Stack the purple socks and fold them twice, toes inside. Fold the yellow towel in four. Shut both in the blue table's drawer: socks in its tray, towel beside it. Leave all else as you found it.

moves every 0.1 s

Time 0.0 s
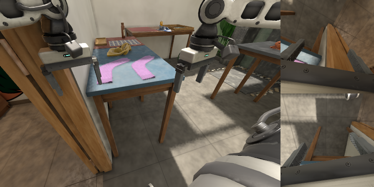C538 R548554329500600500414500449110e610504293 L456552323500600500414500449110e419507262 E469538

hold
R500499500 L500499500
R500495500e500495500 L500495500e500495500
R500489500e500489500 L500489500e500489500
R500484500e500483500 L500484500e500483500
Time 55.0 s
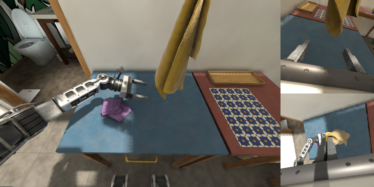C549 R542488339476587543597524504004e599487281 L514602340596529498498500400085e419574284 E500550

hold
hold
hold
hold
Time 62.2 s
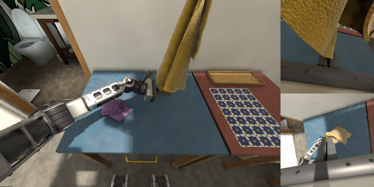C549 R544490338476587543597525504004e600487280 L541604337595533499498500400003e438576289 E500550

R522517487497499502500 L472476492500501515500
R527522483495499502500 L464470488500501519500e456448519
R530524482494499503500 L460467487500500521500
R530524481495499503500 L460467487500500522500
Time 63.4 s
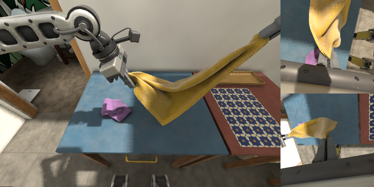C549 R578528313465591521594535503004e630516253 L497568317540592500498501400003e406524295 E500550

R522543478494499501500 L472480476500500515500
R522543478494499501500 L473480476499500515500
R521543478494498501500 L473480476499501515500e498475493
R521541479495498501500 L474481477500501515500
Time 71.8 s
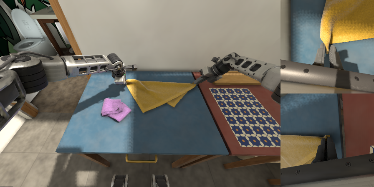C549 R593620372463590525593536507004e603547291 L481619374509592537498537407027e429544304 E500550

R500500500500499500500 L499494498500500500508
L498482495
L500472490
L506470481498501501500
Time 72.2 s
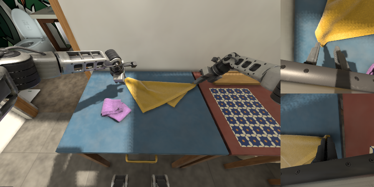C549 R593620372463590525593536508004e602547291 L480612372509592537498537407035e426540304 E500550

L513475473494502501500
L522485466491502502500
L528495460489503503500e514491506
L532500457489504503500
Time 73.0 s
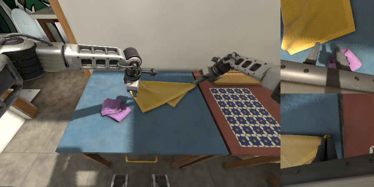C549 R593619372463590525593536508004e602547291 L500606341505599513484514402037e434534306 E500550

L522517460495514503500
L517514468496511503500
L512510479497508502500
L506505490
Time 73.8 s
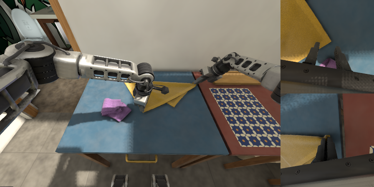C549 R593619372463590525593536508004e602547291 L509614324502600505465505407038e441538307 E500550

L500514500
L499518500
L499520500
L500520500
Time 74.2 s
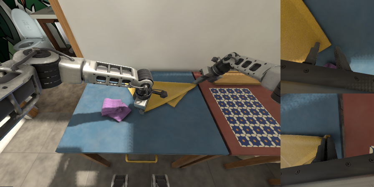C549 R593619372463590525593536508004e602547291 L509621324502600505465505407038e442542307 E500550

L500515501
L501510500500500500497
L501505501
L500504501501500499490
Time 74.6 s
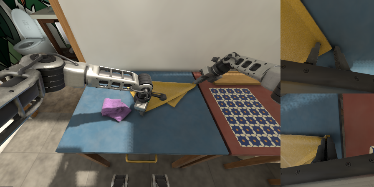C549 R594619372463590525593536508004e603547291 L509625325502600505465506407035e443545306 E500550

L501503502502500499500
L501503503502500499490
L501504505
L501504505501500500492
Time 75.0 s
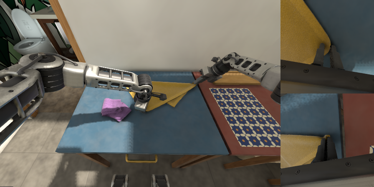C549 R593619372463590525593536508004e602547291 L510625326504600509465509407015e442545306 E500550

L501503505501500500500
L501504504
L501504504
L500504503500500500500
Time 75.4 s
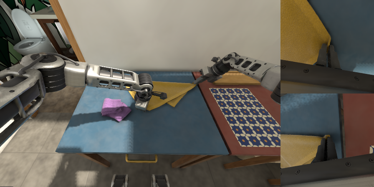C549 R593619372463590525593536508004e602547291 L511625328504599510465511407006e443545306 E500550

hold
R500499500499501500500 L499502501
R500493495497506501500 L499496500499497499500
R500485489495512502500 L498487499499494498500
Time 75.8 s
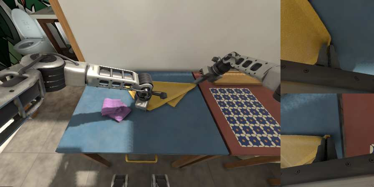C549 R593618371464590524593536504004e604545290 L511624328505599509466510406006e443544306 E500550

R500475482491520503500e528473483 L498473497498491496500
R499468476488526503500e529469478 L499463495497489495500
R499465472486529504500e526470478 L498460495497488494500
R500465471486529504500 L497460494497488494500
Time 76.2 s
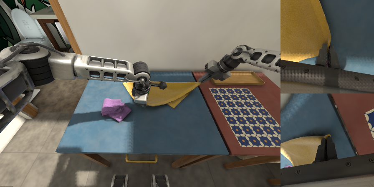C549 R593606361468592522586538466004e617534280 L510611326510599507481509402005e436538306 E500550

R500466470487528504500 L497460493497489494500
R500466469487526505500 L497462492497491494500
R501466467488524505500 L497462490498494494500
R502466465489522505500 L495463488499496494500
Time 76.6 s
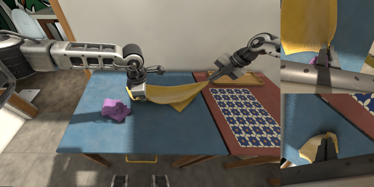C549 R593591348470594518563534430004e625526269 L509594323519598505496506400005e428532305 E500550

R503467463490521506500 L494464487499497494500
R503467461490519506500 L494465486499499494500
R503467460491518506500 L494465485499500494500
R504466460491517506500 L494465484499500493500
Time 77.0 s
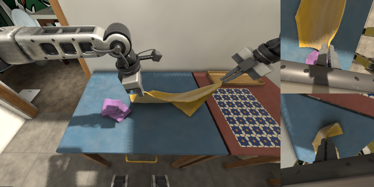C549 R594577331467593515537527411003e631524253 L506579317528596505499506400005e419526302 E500550

R504466460491517506500 L494465485499500493500e481486490
R503467460491517506500 L493466485499500494500
R504468460491517506500 L494466484499501494500
R504468460492516505500 L494468483498501494500
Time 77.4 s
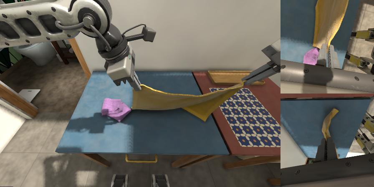C549 R596562314462592513511518402003e634526238 L503563310537593504499505400005e412520298 E500550

R503473462493513504500 L495473481498500495500
R501478464495509503500 L496478478497500497500
R501483466497505502500 L498484474496501498500
R501488469498502501500e498512480 L499488472496501499500
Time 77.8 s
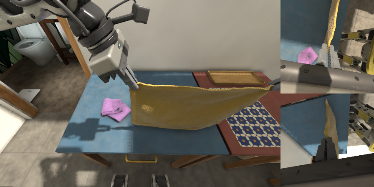C549 R597553298460591513496512401003e634531227 L501553300542591500498501400005e408517295 E500550

R500492476e498512486 L500492476496501500500
R500495483 L500496483
R500497491 L500498492498501500500
R500499497
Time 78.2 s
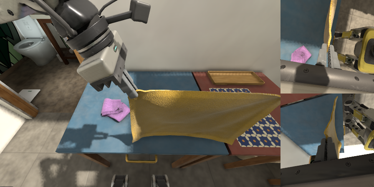C549 R596551290460591512496511401003e633535222 L501551293542591496497497400005e407516294 E500550

L500500500
hold
hold
hold
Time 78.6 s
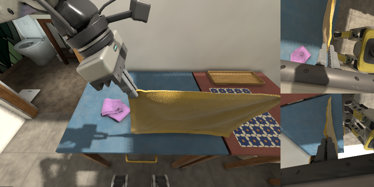C549 R596551290460591512496511401003e633535222 L501551292542590495497496400005e407516294 E500550

hold
hold
hold
hold
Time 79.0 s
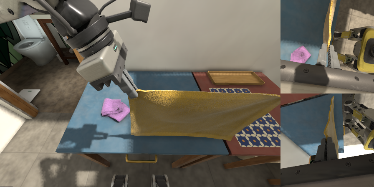C549 R596551290460591512496511401003e633535222 L501551292542590495497496400005e407516295 E500550

hold
hold
hold
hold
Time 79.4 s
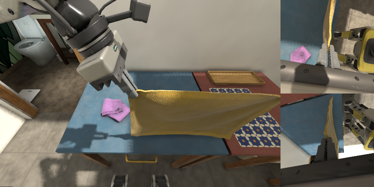C549 R596551290460591512496511401003e633535222 L501551292542590495497496400005e407516295 E500550

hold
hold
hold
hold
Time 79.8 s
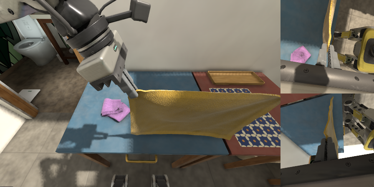C549 R596551290460591512496511401003e633535222 L501551292542590495497496400005e407516295 E500550

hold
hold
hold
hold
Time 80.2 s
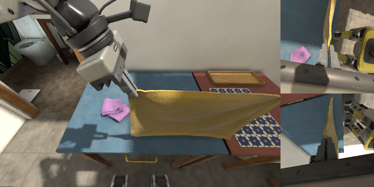C549 R596551290460591512496511401003e633535222 L501551292542590495497496400005e407516295 E500550

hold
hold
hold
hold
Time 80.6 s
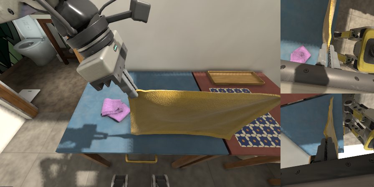C549 R596551290460591512496511401003e633535222 L501551292542590495497496400005e407516295 E500550

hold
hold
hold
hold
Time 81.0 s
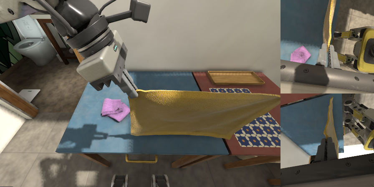C549 R596551290460591512496511401003e633535222 L501551292542590495497496400005e407516295 E500550

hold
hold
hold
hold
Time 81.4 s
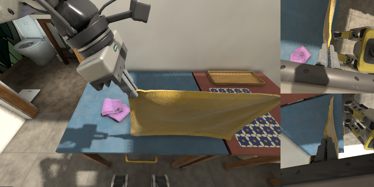C549 R596551290460591512496511401003e633535222 L501551292542590495497496400005e407516295 E500550

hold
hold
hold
R500505499 L500505499
R500511499 L500511498
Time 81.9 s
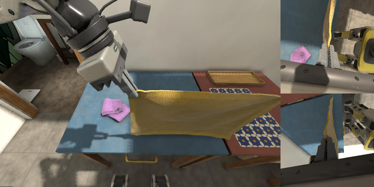C549 R596551290460591512496511401003e633535222 L501551292542590495497496400005e407516295 E500550

R500519500 L500519500
R501524504 L500524504501500501500
R501528513500501499500 L500528513501499502500
R501530522499501498500 L500530522502499502500
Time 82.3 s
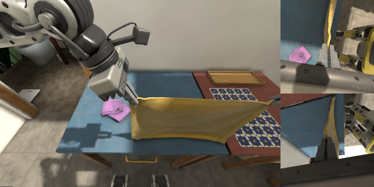C549 R597561293460591512495511401003e633536220 L501561295541591496497497400005e407521295 E500550

R500530529499500497500 L500530529502499502500e502513503
R500530531500500497500 L500530531503500502500e506511504
R501530532500500498500 L500530532503500502500e505512504
R501529532500501498500 L500530532503499502500e507512505
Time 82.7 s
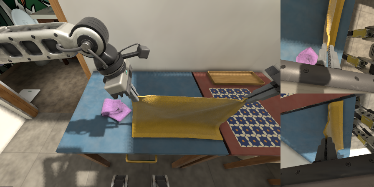C549 R597575305463592510496509401003e634531230 L502575307538592500498501400005e409527297 E500550

R501529533500501498500 L500529533502499502500
R501529533500500498500 L501528533502499502500
R501529533500500498500 L500529533503499502500
R500527532 L500528531503500502500
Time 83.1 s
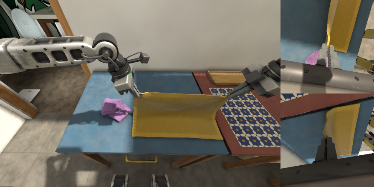C549 R597587320466594509497509400003e633527245 L502587322535593503499504400005e413532299 E500550

R500522526500501499500e492494531 L500522525
R501516518 L500515518501500501500
R501507509500500499500 L500508509
L500502503501499500500
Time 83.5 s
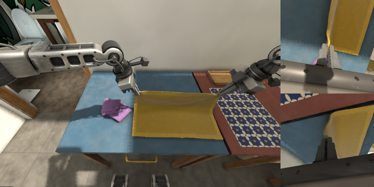C549 R597594328467594509496509400003e631525254 L502594330534594504498505400005e417536300 E500550

hold
hold
hold
hold
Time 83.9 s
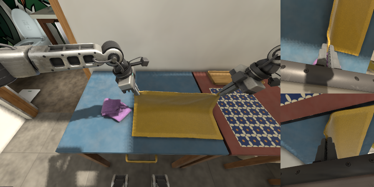C549 R598594328467594509497509400003e631525254 L502594330534594505499506400005e416536300 E500550

hold
hold
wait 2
R500500499 L500500499501500501500
R500502491503502499500 L500501493504500501500
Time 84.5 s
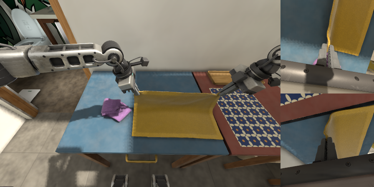C549 R597594328467594509497509400003e631525254 L502594330534594506499506400005e416536300 E500550

R500504480507503497500 L500504486507500502500
R500507468510503496500 L498507477512499504500
R500510461512504496500 L498510471515499505500
R500516459512504496500 L499516467514499504500
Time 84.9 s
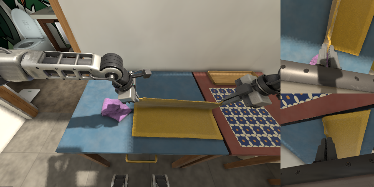C549 R597597318472594521493520402003e634530236 L501596322530594518499520402005e415535300 E500550

R499521461511503496500 L499522466511499503500
R498525465509502497500 L499526467509498502500
R499527468508501498500 L499527468508498502500
R500527473507501499500 L499526472508499501500
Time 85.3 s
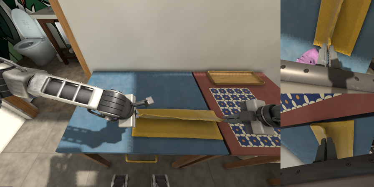C549 R597607300479590538491537407003e632533216 L501608306525590535500536407005e417544299 E500550

R500526477507501499500e495496482 L499525477507499500500
R499525481506501499500e499489493 L499525482506499500500
R500523484505501499500e500490501 L499523486506499500500
R500518489504500500500 L500518489505500500500
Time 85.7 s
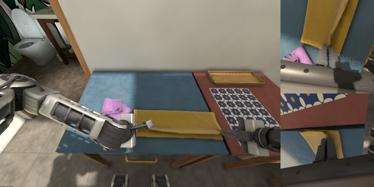C549 R596618291480586546490545411003e631530211 L500618298525586544502545411005e420555297 E500550

R500513492503500500510 L499513492503500500503
R500506495502500500505 L499507495
R500501497501500500505 L500502497500500500511
R500499496 L500498497
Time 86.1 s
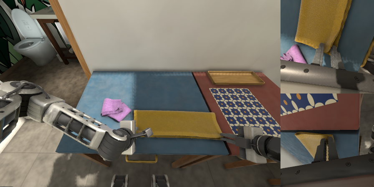C549 R596622289480585549490548413017e631530210 L500622295525585547502548412018e421559296 E500550

R500496495499500499510 L500495495499500501509e503497503
R500487495495500498500 L500487494496500502500e505489507
R498479495492499496503 L499479494492499504503e504484509
R489476501491495495500 L491473500490494504500
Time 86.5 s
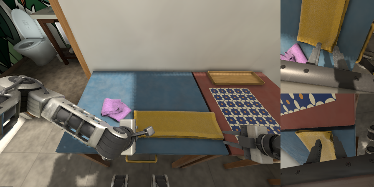C549 R596616287482588543492543410030e630528208 L500617293522588542501543410030e423555298 E500550

R479476509491489494500 L483472507489488503500
R468480520492483493500 L474473516489481501500
R461484528494479493500 L468475522490477500500
R457486531495477494500 L465477525490475500500
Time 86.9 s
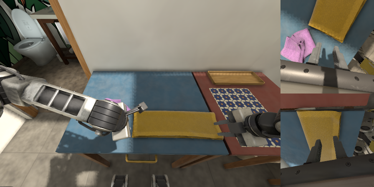C549 R583608294483594529517532407030e634529225 L490605299511594531524528407030e413546297 E500550

R456487530495477494500 L464478525490474499500
R455490527495477494500 L465480524491474499500
R453493523496477494500 L467484522492475499505
R451496517496477493500e474499570 L469488519493476499500
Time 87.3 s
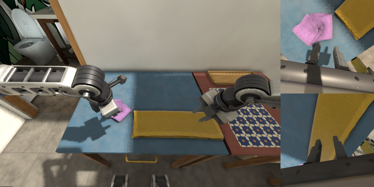C549 R564603306484597516550522416030e630531257 L475596309502598520558515420035e402540290 E500550

R450500511496477493503e466497567 L470492517494477499505
R448505505497477493500e460499561 L472496515495478499500e486494488
R447509501498477493500e454503556 L473500513495478499505e487495488
R446510499498477493500e447504551 L474501511496478499500e487495488
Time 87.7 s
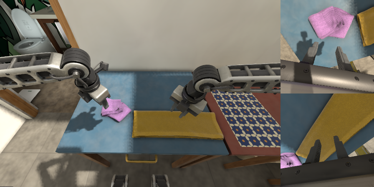C549 R542605309491599507578511438033e613531284 L463594316499599512582508443045e395537285 E500550

R445511497497478493504 L475502511496479498505e489499488
R445511497497478493500 L475502511496479498500
R445510497498477493500 L474503511496479499505
R445510497498477493500 L474503510496479499500
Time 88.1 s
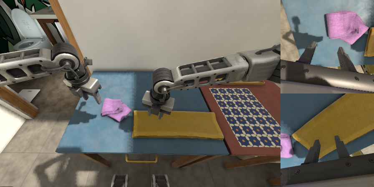C549 R519609308502600501594499467037e587534302 L451595321499600505596503471055e391537280 E500550

R447510497497478494503 L476502510496480498503
R457509497498482495500 L480501509497483498500
R470506498499488496500 L486501507498488499500
R484503499500494498500 L493501503499494500500
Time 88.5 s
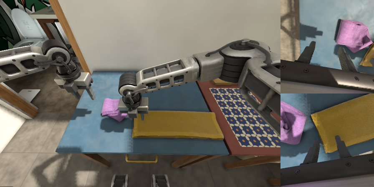C549 R500613307510599499599490493040e564537306 L443595325500600500600500496058e389537277 E500550

R495501500500498500500
hold
hold
R500503500
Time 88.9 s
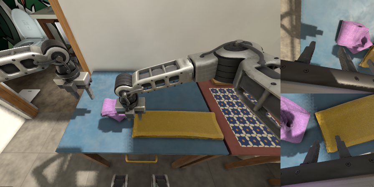C549 R499613307510599499599490495040e562537306 L442596325500600500600500498058e388537277 E500550

R500508500
R500514500
R501518499
R501520498
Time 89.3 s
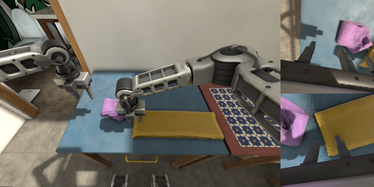C549 R499618307510599499599490495040e561540306 L442596325500600500600500498058e388537277 E500550

R500520499
R500515500
R500510500500500500495
R501505500500500499500
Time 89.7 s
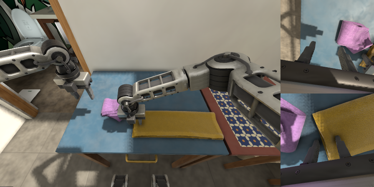C549 R499625307510599499599490495036e560544305 L442596325500600500600500498058e388537277 E500550

R502504499500500497489
R504504499500500496500
R504504499499500495490
R506504499499500495500
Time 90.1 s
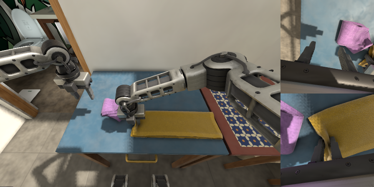C549 R500625307517599499598483495016e558544306 L442596325500600500600500498058e388537277 E500550

R505504499500500496492
R507504499500500497500
R506504499499500499495
R506504500
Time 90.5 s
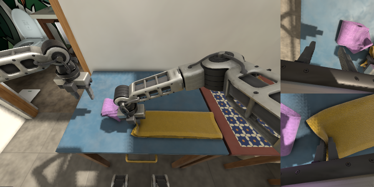C549 R502625307520598499598480495007e557543306 L442596325500600500600500498058e389537277 E500550

R505504500
R504504500500500499500
R504503500
R508496499500500501500
